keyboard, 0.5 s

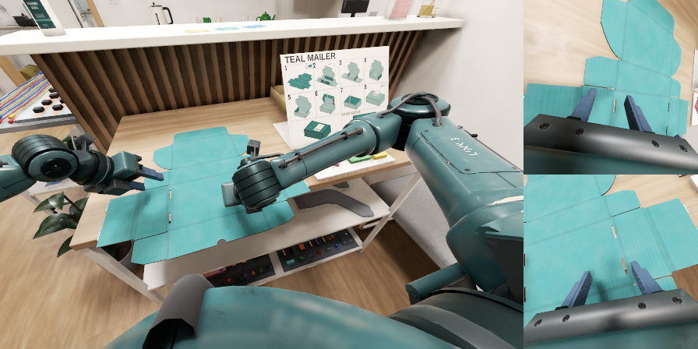R -39 382 321, -15 80 58, 97 1 24, 70. L -297 368 354, 24 81 53, 90 -40 20, 51. Base. Head -18 44. Camera 1237, 0 69 72, 100 0 0

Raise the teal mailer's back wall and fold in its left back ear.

R> a36 f3 s32 i9 q2 j3 L> a32 r3 w42 i5 q1 l19 x50
